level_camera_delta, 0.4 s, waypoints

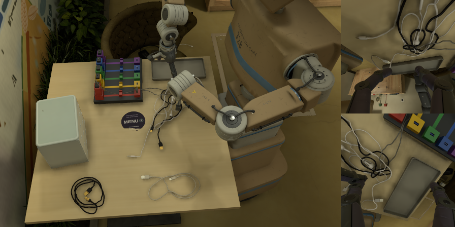R -2 1020 940, 0 100 9, -48 -8 87, 126, tips 0 -77 145, 0 74 147. L 73 1036 856, 14 75 64, -98 1 20, 47, tips 0 44 149, 0 -20 146. Base. Camera 1124, 1 82 57, 100 -1 0

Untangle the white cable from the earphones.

R490502498501510505500t500507503i500499500 L509496506502505500486t500477498i500499501 B500500500
